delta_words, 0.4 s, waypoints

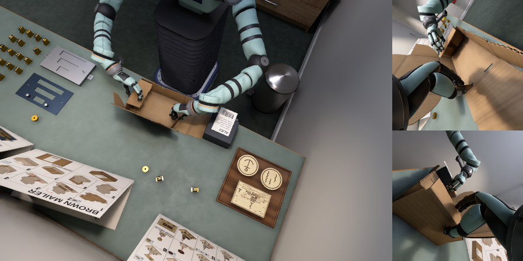R -184 951 500, 21 84 -50, 78 -45 -43, 51, tips 13 8 104, 17 71 105, 4 71 105. L 2 971 416, -11 98 -18, 95 5 -30, 5, tips 13 -30 105, 17 -46 105, 3 -48 106. Base. Camera 1022, 8 93 35, 100 -8 0

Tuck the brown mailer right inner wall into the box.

R down 1 close 1t500501500i500500500m500499500 L right 1 down 11 away 9 tipaway 0 close 5t502478491i499515493m501509496
